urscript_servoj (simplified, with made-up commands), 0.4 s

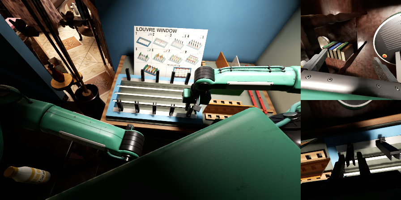R joints 37 77 -64 131 65 -78 -97, 369 -355 117, -1 1 -100, 49 87 0, 29. L joints 77 4 -120 123 -111 100 -98, 298 65 90, 16 46 -87, -66 -61 -44, 110. Torso joints 793. Base. Head -24 56. Camera 120 -31 712, 52 -22 -83, -40 -92 0
right: servoj([0.6440, 1.3408, -1.1118, 2.2871, 1.1365, -1.3664, -1.6885])
right: rq_move(187)
left: servoj([1.3429, 0.0739, -2.0963, 2.1493, -1.9338, 1.7531, -1.7020])
left: rq_move(0)
set_torso([0.793])
set_base([0.000, 0.000, 0.0000])
set_head([-0.4112, 0.9687])

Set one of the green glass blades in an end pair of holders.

right: servoj([0.6987, 1.4168, -1.0453, 2.3217, 1.2612, -1.4091, -1.6546])
right: rq_move(199)
set_base([0.000, 0.000, -0.0002])
set_head([-0.4118, 0.9675])
